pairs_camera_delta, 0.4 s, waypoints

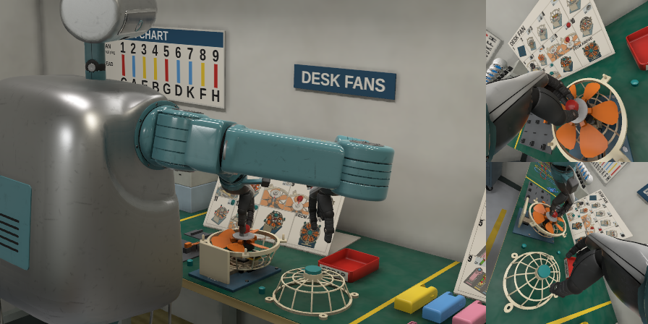R 172 150 1573, -1 97 23, -26 -23 94, 44, tips 15 6 124, 16 87 125, 6 44 74. L 3 157 1761, -1 97 23, -18 23 -96, 20, tips 15 -30 124, 24 -65 125, 7 -64 125. Base. Camera 1478, 1 -97 -23

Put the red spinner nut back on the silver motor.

R: position x=+0 y=+0 z=+0 grip=+1 thumb thumb_x=+0 thumb_y=+0 thumb_z=+0 index index_x=+0 index_y=+0 index_z=+0 middle middle_x=+0 middle_y=+0 middle_z=+0 | L: position x=+1 y=+1 z=+0 rotation rx=-0.9 ry=+46.8 rz=+11.4 grip=-15 thumb thumb_x=+1 thumb_y=-17 thumb_z=-5 index index_x=-1 index_y=+8 index_z=-2 middle middle_x=+0 middle_y=+9 middle_z=-3 | base forward=+0 left=+0 turn_left=+0.0
